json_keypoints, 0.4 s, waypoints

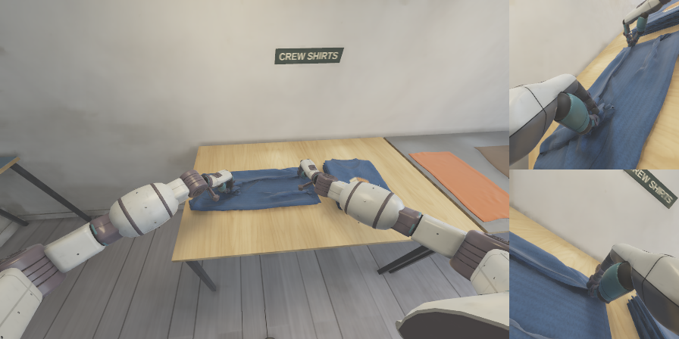R 760 -329 46, 47 0 -88, 88 -1 47, 0, tips 20 48 154, 32 60 154, 5 61 154. L 675 79 54, 17 -13 -98, -79 57 -21, 0, tips 21 -53 151, 29 -71 154, 6 -67 152. Base. Head -5 45. Camera 118 -7 745, 70 -6 -71, -9 -100 0
{"right": {"points": [703.8, -329.6, 151.6, 751.5, -329.2, 41.0, 769.1, -329.4, 50.4], "thumb": [19.9, 48.0, 153.8], "index": [31.7, 59.8, 154.0], "middle": [5.0, 61.3, 153.8]}, "left": {"points": [654.5, 94.0, 171.6, 666.8, 84.7, 52.1, 682.6, 73.2, 56.3], "thumb": [21.4, -53.2, 150.9], "index": [29.3, -70.8, 154.0], "middle": [6.3, -67.5, 152.3]}, "base": [0.0, 0.0, 0.000], "head": [-0.089, 0.786]}

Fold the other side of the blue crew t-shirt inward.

{"right": {"points": [702.5, -329.8, 151.3, 750.2, -329.3, 40.7, 767.8, -329.6, 50.1], "thumb": [24.1, 76.4, 142.7], "index": [28.4, 43.3, 146.7], "middle": [6.2, 54.0, 149.9]}, "left": {"points": [652.6, 92.9, 171.6, 664.8, 83.6, 52.2, 680.6, 72.1, 56.4], "thumb": [24.6, -71.1, 143.4], "index": [29.0, -55.6, 147.9], "middle": [6.7, -65.0, 150.8]}}
